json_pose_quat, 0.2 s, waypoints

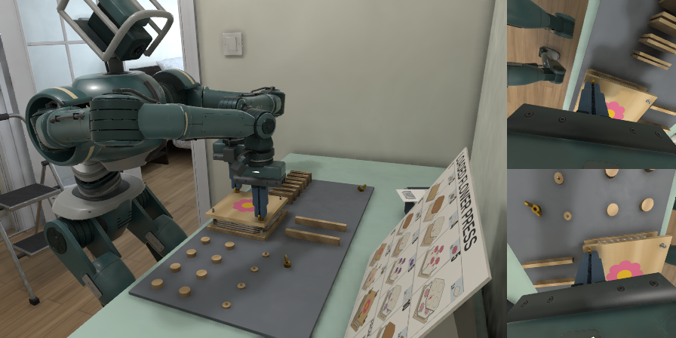R 476 -71 838, 0 0 -100, -99 -10 0, 3. L 346 59 841, 0 0 -100, 99 10 0, 3. Base. Camera 818 -813 1232, -41 85 -33, 91 42 -4
{"right": {"position": [0.476, -0.071, 0.838], "rotation": [0.002, 0.743, -0.670, 0.001], "gripper": 0.003}, "left": {"position": [0.346, 0.059, 0.841], "rotation": [0.001, 0.670, 0.742, -0.001], "gripper": 0.003}, "base": [0.000, 0.000, 0.000]}

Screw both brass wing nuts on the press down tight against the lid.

{"right": {"position": [0.476, -0.071, 0.839], "rotation": [0.002, 0.662, -0.750, 0.000], "gripper": 0.000}, "left": {"position": [0.346, 0.059, 0.840], "rotation": [0.001, 0.750, 0.662, -0.001], "gripper": 0.000}}
